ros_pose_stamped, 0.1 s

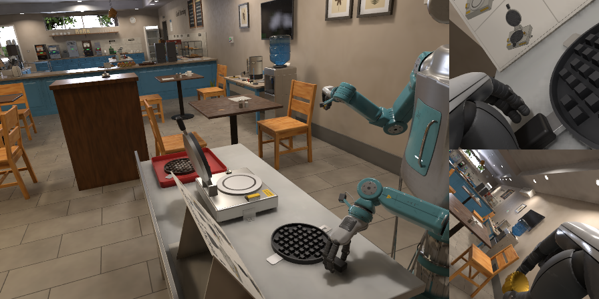R 374 -504 306, 9 -62 -78, 27 -74 61, 13, tips 16 27 124, 16 65 126, 7 45 63. L 364 238 21, 8 11 -99, -60 -79 -13, 57, tips 15 -11 124, 21 -82 125, 4 -83 125. Base. Camera 460 995 652, 25 -90 -35, -97 -25 -6
right_pose: {position: {x: 0.3740, y: -0.5044, z: 0.3064}, orientation: {x: 0.933, y: 0.142, z: -0.005, w: 0.330}}
right_gripper: {position: 0.0129}
right_thumb: {thumb_x: 0.0161, thumb_y: 0.0269, thumb_z: 0.1242}
right_index: {index_x: 0.0160, index_y: 0.0652, index_z: 0.1257}
right_middle: {middle_x: 0.0067, middle_y: 0.0446, middle_z: 0.0626}
left_pose: {position: {x: 0.3640, y: 0.2384, z: 0.0208}, orientation: {x: -0.945, y: 0.320, z: -0.019, w: 0.062}}
left_gripper: {position: 0.0570}
left_thumb: {thumb_x: 0.0151, thumb_y: -0.0107, thumb_z: 0.1242}
left_index: {index_x: 0.0207, index_y: -0.0825, index_z: 0.1253}
left_middle: {middle_x: 0.0037, middle_y: -0.0830, middle_z: 0.1253}
base: {forward: 0.0000, left: 0.0000, turn_left: 0.000}

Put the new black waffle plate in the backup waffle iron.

right_pose: {position: {x: 0.3740, y: -0.5044, z: 0.3066}, orientation: {x: 0.933, y: 0.142, z: -0.005, w: 0.330}}
right_gripper: {position: 0.0000}
right_thumb: {thumb_x: 0.0168, thumb_y: 0.0428, thumb_z: 0.1196}
right_index: {index_x: 0.0172, index_y: 0.0493, index_z: 0.1199}
right_middle: {middle_x: 0.0068, middle_y: 0.0446, middle_z: 0.0625}
left_pose: {position: {x: 0.3640, y: 0.2384, z: 0.0238}, orientation: {x: -0.944, y: 0.324, z: -0.019, w: 0.062}}
left_gripper: {position: 0.0574}
left_thumb: {thumb_x: 0.0152, thumb_y: -0.0104, thumb_z: 0.1242}
left_index: {index_x: 0.0206, index_y: -0.0828, index_z: 0.1253}
left_middle: {middle_x: 0.0037, middle_y: -0.0832, middle_z: 0.1253}
